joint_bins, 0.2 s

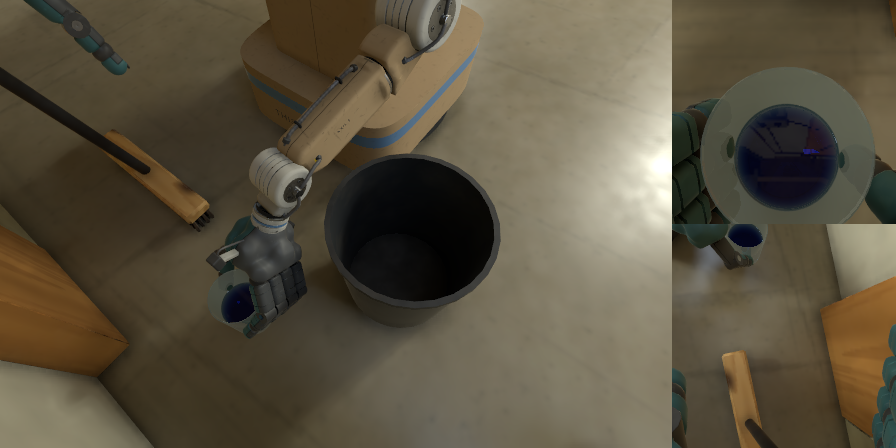R joints 53 3 105 19 -113 36, 650 -57 496, 26 31 -91, 95 -22 20, 156, tips 0 -96 181, 43 93 184, 14 93 184, -14 93 184, -43 93 184. L joints 31 8 67 2 -40 100, 677 250 150, 58 1 -81, 2 -100 0, 84, tips 0 59 180, 43 -51 184, 14 -52 184, -14 -51 184, -43 -51 184. Torso joints 87. Camera 706 548 833, -33 -34 -88, -63 77 -7

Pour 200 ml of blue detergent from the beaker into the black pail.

128 128 128 128 128 128 255 128 128 128 128 128 128 128 128 128 128 128 128 128 128 128 127 128 131 128 125 128 114 128 128 128 128 128 128 128 128 128 128 128 128 128 128 128 128
